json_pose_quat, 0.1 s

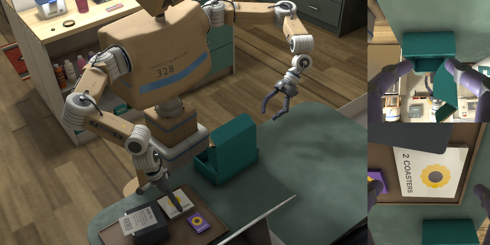R 422 -338 69, 5 25 -97, -98 18 0, 111, tips 0 -64 146, 0 63 147. L 423 191 131, -5 -72 -70, 100 -7 0, 39, tips 0 28 146, 0 -28 147. Base. Camera 1242 -856 1196, -62 46 -64, 66 75 -9
{"right": {"position": [0.422, -0.338, 0.069], "rotation": [0.100, -0.636, 0.760, 0.084], "gripper": 0.111, "thumb": [0.000, -0.064, 0.146], "index": [0.000, 0.063, 0.147]}, "left": {"position": [0.423, 0.191, 0.131], "rotation": [0.265, 0.673, 0.629, -0.286], "gripper": 0.039, "thumb": [0.000, 0.028, 0.146], "index": [0.000, -0.028, 0.147]}, "base": [0.000, 0.000, 0.000]}

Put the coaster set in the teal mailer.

{"right": {"position": [0.423, -0.329, 0.038], "rotation": [0.099, -0.636, 0.760, 0.084], "index": [0.000, 0.064, 0.147]}, "left": {"position": [0.423, 0.191, 0.130], "thumb": [0.000, 0.029, 0.146]}}
